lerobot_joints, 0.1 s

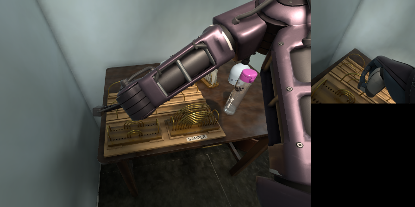R joints 123 22 -120 130 51 -71 124, 464 7 906, 22 12 -97, 97 -3 22, 0, tips 15 33 90, 16 44 91, 6 38 53, -9 36 47, -19 35 42. Torso joints 522. Base. Head -12 46. Camera 130 -18 1245, 68 -14 -72, -20 -98 0
{"j1.pos": 122.9, "j2.pos": 21.8, "j3.pos": -119.7, "j4.pos": 130.3, "j5.pos": 50.9, "j6.pos": -71.1, "j7.pos": 123.9, "grip.pos": 0, "thumb_x.pos": 14.6, "thumb_y.pos": 33.4, "thumb_z.pos": 89.8, "index_x.pos": 15.9, "index_y.pos": 43.7, "index_z.pos": 91.0, "middle_x.pos": 5.6, "middle_y.pos": 37.5, "middle_z.pos": 52.8, "ring_x.pos": -8.6, "ring_y.pos": 35.5, "ring_z.pos": 46.7, "little_x.pos": -18.5, "little_y.pos": 34.8, "little_z.pos": 42.5, "t1.pos": 522.2, "forward.pos": 0.0, "left.pos": 0.0, "turn_left.pos": 0.0, "pan.pos": -11.6, "tilt.pos": 45.7}

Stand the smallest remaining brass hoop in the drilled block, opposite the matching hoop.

{"j1.pos": 122.6, "j2.pos": 18.9, "j3.pos": -125.3, "j4.pos": 137.7, "j5.pos": 45.1, "j6.pos": -73.9, "j7.pos": 135.0, "grip.pos": 0, "thumb_x.pos": 16.6, "thumb_y.pos": 44.1, "thumb_z.pos": 83.6, "index_x.pos": 17.8, "index_y.pos": 34.3, "index_z.pos": 85.2, "middle_x.pos": 5.6, "middle_y.pos": 37.6, "middle_z.pos": 52.7, "ring_x.pos": -8.9, "ring_y.pos": 34.9, "ring_z.pos": 47.3, "little_x.pos": -18.2, "little_y.pos": 34.7, "little_z.pos": 42.4, "t1.pos": 521.0, "forward.pos": 0.0, "left.pos": 0.0, "turn_left.pos": 0.0, "pan.pos": -11.5, "tilt.pos": 45.6}
